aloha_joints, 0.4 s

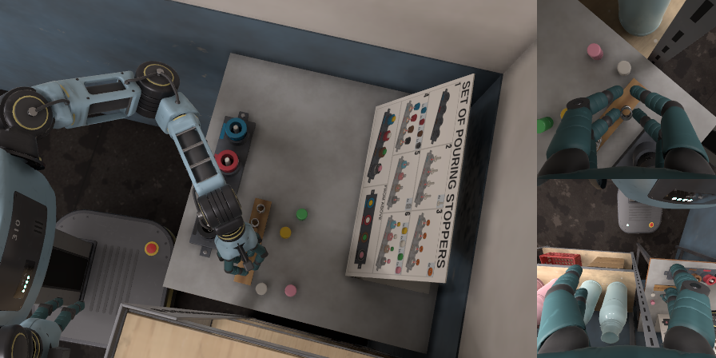R joints 106 42 -54 132 -46 113 -167, 234 -135 347, 0 0 -100, 0 100 0, 112, tips 19 -66 131, 19 66 131, -19 66 131, -19 -66 131. L joints 47 37 -55 107 -121 79 -89, 497 72 68, 24 -35 -91, -82 -58 0, 8, tips 19 12 131, 19 -12 130, -19 -16 131, -19 16 132. Torso joints 687. Base. Camera 573 -37 1295, -5 24 -97, 99 16 -1
[0.822, 0.642, -0.956, 1.867, -2.115, 1.377, -1.556, 0.07, 0.019, 0.012, 0.131, 0.019, -0.012, 0.130, -0.019, -0.016, 0.131, -0.019, 0.016, 0.132, 1.857, 0.741, -0.944, 2.312, -0.807, 1.970, -2.908, 1.00, 0.019, -0.066, 0.131, 0.019, 0.066, 0.131, -0.019, 0.066, 0.131, -0.019, -0.066, 0.131, 0.687, 0.000, 0.000, 0.000]

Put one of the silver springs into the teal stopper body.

[0.733, 0.967, -0.778, 2.038, -1.896, 1.370, -1.684, 0.09, 0.019, 0.013, 0.131, 0.019, -0.013, 0.131, -0.019, -0.011, 0.131, -0.019, 0.011, 0.131, 1.859, 0.740, -0.943, 2.309, -0.805, 1.972, -2.908, 1.00, 0.019, -0.066, 0.131, 0.019, 0.066, 0.131, -0.019, 0.066, 0.131, -0.019, -0.066, 0.131, 0.686, 0.000, 0.000, 0.000]
